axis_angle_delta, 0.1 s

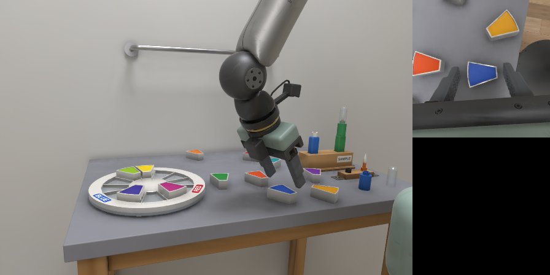R 398 139 833, 15 -51 -85, -96 -29 0, 64. Camera -70 452 1009, 94 -30 -19, -30 -95 2

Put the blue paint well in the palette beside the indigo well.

position: 0.0 0.0 -1.3; rotation: 0.28 0.12 0.95 0.1
